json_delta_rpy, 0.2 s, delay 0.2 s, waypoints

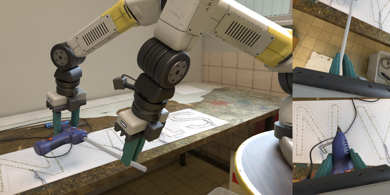R 801 -159 135, 24 -17 -96, -56 -83 0, 48. L 544 17 143, 35 -26 -90, -59 -81 0, 9. Camera 411 521 422, 16 -96 -24, -99 -16 -4

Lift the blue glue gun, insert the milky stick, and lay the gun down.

{"right": {"position": {"x": -0.2, "y": -0.1, "z": 1.2}, "rotation": {"roll": 0.0, "pitch": 0.2, "yaw": 0.2}, "grip": 0.34}, "left": {"position": {"x": 6.6, "y": -5.4, "z": 0.5}, "rotation": {"roll": -0.6, "pitch": -0.6, "yaw": -0.3}, "grip": 0.00}}
